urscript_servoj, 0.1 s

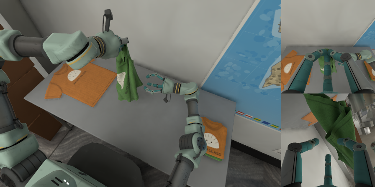R joints 74 15 -61 42 -67 89 41, 635 31 217, -11 98 -17, -51 9 85, 55, tips 0 -36 146, 31 18 147, -31 18 146. L joints 146 31 -106 108 -125 88 -7, 551 128 521, 87 0 -50, 25 -86 44, 0, tips 0 7 148, 7 -6 148, -6 -6 148. Torso joints 259. Base. Camera 160 -128 888, 49 21 -85, 43 -90 3
servoj([1.2858, 0.2544, -1.0637, 0.7382, -1.1657, 1.5608, 0.7084]) # right
rq_move(155) # right
set_thumb([0.000, -0.036, 0.146]) # right
set_index([0.031, 0.018, 0.147]) # right
set_middle([-0.031, 0.018, 0.146]) # right
servoj([2.5510, 0.5480, -1.8502, 1.8881, -2.1819, 1.5364, -0.1227]) # left
rq_move(254) # left
set_thumb([0.000, 0.007, 0.148]) # left
set_index([0.007, -0.006, 0.148]) # left
set_middle([-0.006, -0.006, 0.148]) # left
set_torso([0.259])
set_base([0.000, 0.000, 0.0000])

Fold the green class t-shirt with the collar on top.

servoj([1.2866, 0.2055, -1.0659, 0.7215, -1.1684, 1.5206, 0.7275]) # right
servoj([2.5514, 0.5487, -1.8498, 1.8889, -2.1820, 1.5360, -0.1226]) # left
rq_move(192) # left
set_thumb([0.000, -0.021, 0.130]) # left
set_index([-0.023, 0.013, 0.122]) # left
set_middle([0.026, 0.015, 0.121]) # left
set_base([0.000, 0.000, -0.0002])
